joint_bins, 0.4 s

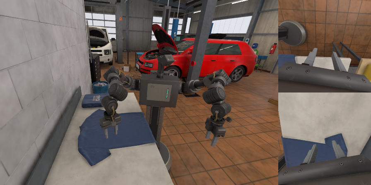R joints 122 17 -135 63 -74 43 -92, 641 -296 253, 0 1 -100, 67 -75 -1, 49. L joints 127 19 -135 72 -71 42 55, 620 285 266, 0 0 -100, 99 13 0, 49. Torso joints 702. Base. Camera 1236 -92 805, -91 -7 -40, -10 99 4

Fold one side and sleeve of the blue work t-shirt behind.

119 129 129 114 124 125 155 114 129 123 131 141 138 125 100 114 128 128 128 128
